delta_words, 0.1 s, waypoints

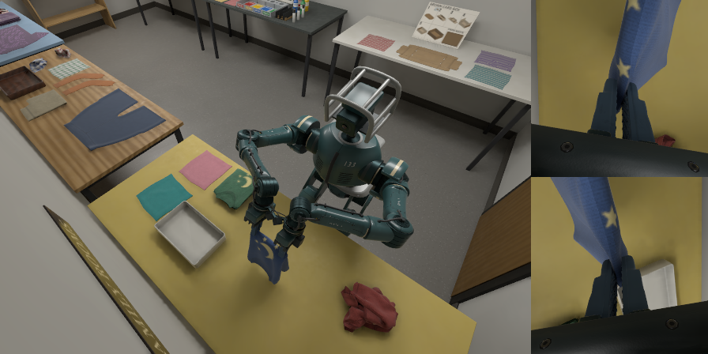R -52 849 419, -22 94 -26, -62 -34 -71, 7. L 46 852 338, -22 94 -26, 60 34 72, 8. Base. Camera 1125, -1 78 62, 100 2 0

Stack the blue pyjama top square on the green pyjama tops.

R right 0 tipaway 0 close 1 L right 0 tipaway 0 close 1 B498492500
